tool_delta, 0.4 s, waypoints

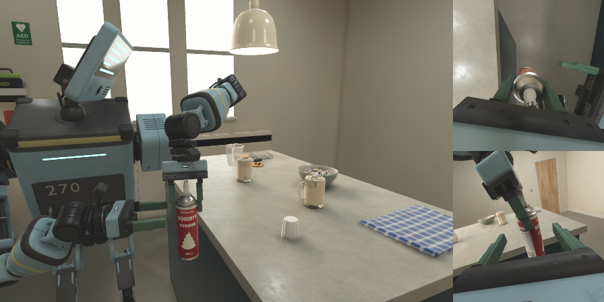R -165 293 643, 98 -1 18, 18 1 -98, 95. L -103 283 654, 5 97 -23, -98 0 -19, 54. Camera 436, 0 20 98, 100 1 0

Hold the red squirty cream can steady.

R504499575500500500495 L500500499500500500491
